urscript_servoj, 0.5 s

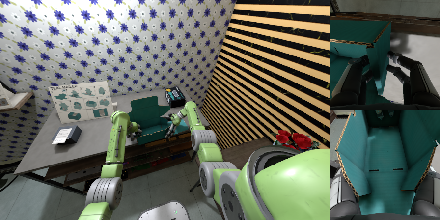R joints 16 28 35 20 90 -122 25, 599 -158 828, -2 76 -64, 100 3 0, 126, tips 19 -78 145, 18 80 143, -18 72 147, -18 -74 146. L joints -13 1 56 52 43 -112 -37, 600 52 851, 26 -17 -95, -3 98 -18, 5, tips 19 11 143, 18 -9 142, -18 -10 144, -18 10 144. Torso joints 673. Base. Camera 113 -23 1523, 69 -20 -70, -28 -96 0
servoj([0.2830, 0.4932, 0.6027, 0.3480, 1.5631, -2.1333, 0.4370]) # right
rq_move(0) # right
set_thumb([0.019, -0.078, 0.145]) # right
set_index([0.018, 0.080, 0.143]) # right
set_middle([-0.018, 0.072, 0.147]) # right
set_ring([-0.018, -0.074, 0.146]) # right
servoj([-0.2216, 0.0156, 0.9696, 0.9119, 0.7444, -1.9470, -0.6456]) # left
rq_move(246) # left
set_thumb([0.019, 0.011, 0.143]) # left
set_index([0.018, -0.009, 0.142]) # left
set_middle([-0.018, -0.010, 0.144]) # left
set_ring([-0.018, 0.010, 0.144]) # left
set_torso([0.673])
set_base([0.000, 0.000, 0.0000])

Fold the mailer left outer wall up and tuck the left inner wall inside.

servoj([0.2813, 0.5057, 0.5886, 0.3441, 1.5578, -2.1270, 0.4327]) # right
set_middle([-0.018, 0.071, 0.148]) # right
set_ring([-0.018, -0.074, 0.147]) # right
servoj([-0.3017, 0.0774, 0.9163, 0.8591, 0.5693, -1.9591, -0.6133]) # left
rq_move(255) # left
set_thumb([0.019, 0.003, 0.141]) # left
set_index([0.018, 0.003, 0.136]) # left
set_middle([-0.018, 0.010, 0.134]) # left
set_ring([-0.018, -0.005, 0.137]) # left
set_base([0.000, 0.000, -0.0001])
